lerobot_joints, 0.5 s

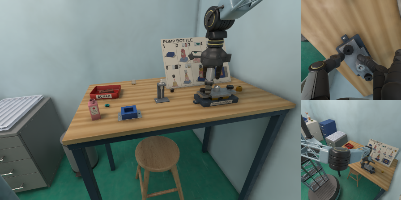R joints -16 87 60 86 96 -60 -140, 513 574 76, 1 1 -100, 52 85 1, 36, tips 0 -31 175, 30 125 157, 0 29 178, -30 125 157. Torso joints 772. Base. Camera 183 -10 338, 9 89 -45, 99 -12 -4
{"j1.pos": -15.6, "j2.pos": 86.7, "j3.pos": 59.5, "j4.pos": 86.0, "j5.pos": 95.8, "j6.pos": -59.8, "j7.pos": -139.6, "grip.pos": 24, "thumb_x.pos": 0.0, "thumb_y.pos": -30.7, "thumb_z.pos": 175.3, "index_x.pos": 30.3, "index_y.pos": 124.7, "index_z.pos": 157.0, "middle_x.pos": 0.0, "middle_y.pos": 28.9, "middle_z.pos": 177.6, "ring_x.pos": -30.3, "ring_y.pos": 124.8, "ring_z.pos": 156.7, "t1.pos": 772.2, "forward.pos": 0.0, "left.pos": 0.0, "turn_left.pos": 0.0}

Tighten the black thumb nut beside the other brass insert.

{"j1.pos": -16.6, "j2.pos": 86.3, "j3.pos": 59.4, "j4.pos": 87.7, "j5.pos": 95.4, "j6.pos": -59.8, "j7.pos": -137.0, "grip.pos": 25, "thumb_x.pos": 0.0, "thumb_y.pos": -31.8, "thumb_z.pos": 176.3, "index_x.pos": 30.3, "index_y.pos": 124.0, "index_z.pos": 157.2, "middle_x.pos": 0.0, "middle_y.pos": 28.7, "middle_z.pos": 177.5, "ring_x.pos": -30.3, "ring_y.pos": 123.9, "ring_z.pos": 157.6, "t1.pos": 772.2, "forward.pos": 0.1, "left.pos": 0.0, "turn_left.pos": 0.0}
